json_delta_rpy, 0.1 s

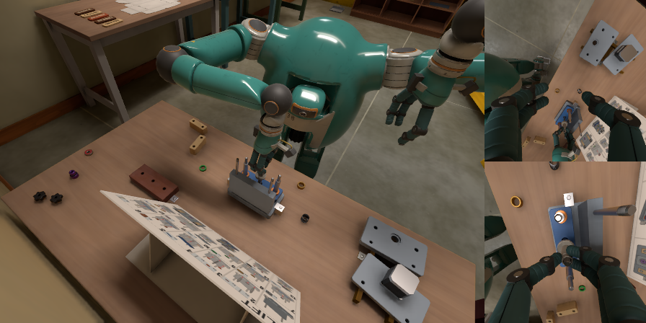R 392 -66 139, 0 -1 -100, 94 -34 1, 6, tips 0 -12 144, 12 10 145, -12 13 146. L 320 224 333, -1 0 -100, 98 21 -1, 50, tips 0 34 146, 12 -33 147, -12 -33 146. Base. Camera 851 4 682, -63 -19 -75, -34 94 6

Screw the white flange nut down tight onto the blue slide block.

{"right": {"position": {"x": 0.0, "y": -0.4, "z": -0.5}, "rotation": {"roll": 0.0, "pitch": -0.1, "yaw": -11.7}, "grip": 0.00}, "left": {"grip": 0.39}}
